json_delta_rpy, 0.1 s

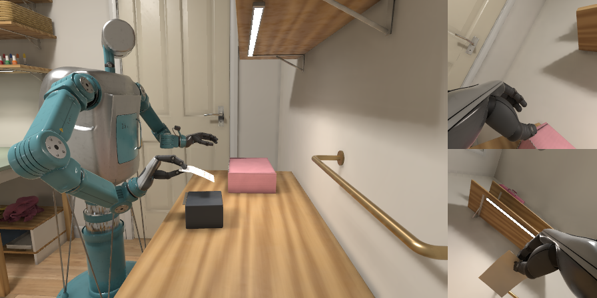R 426 -268 161, 99 10 -4, 4 1 100, 0, tips 15 42 124, 21 52 125, 4 53 125. L 471 221 165, 94 -26 -23, -30 -93 -21, 39, tips 15 -20 125, 21 -74 126, 4 -74 125. Base. Camera 607 -1074 378, -6 98 -19, 100 6 0

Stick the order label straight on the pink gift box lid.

{"right": {"position": {"x": 4.4, "y": 8.9, "z": 3.2}, "rotation": {"roll": -0.1, "pitch": 0.0, "yaw": -0.2}}}
